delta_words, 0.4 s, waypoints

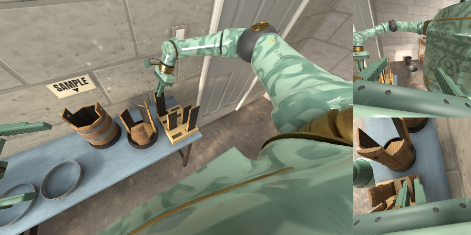R -94 410 458, -36 91 -21, -49 0 87, 12. L -254 208 66, 97 7 24, 23 19 -96, 110. Base. Head -30 53. Camera 626, 0 80 60, 100 0 0

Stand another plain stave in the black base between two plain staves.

R left 81 up 14 near 6 cw 3 close 3 L left 1 B500500500
